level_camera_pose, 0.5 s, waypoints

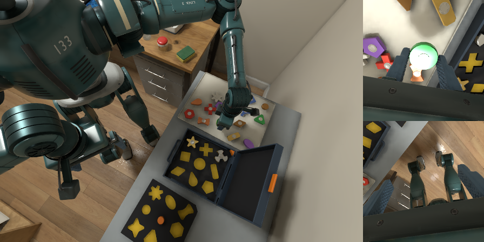R -206 438 77, 0 100 0, -88 0 -47, 110. L 181 659 257, 0 100 0, -38 0 -92, 46. Base. Camera 731, 1 93 37, 100 -1 0
R449609269500600500412500453110 L545665314500600500462500408046 B500500500

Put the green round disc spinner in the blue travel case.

L527665282500600499476499403037
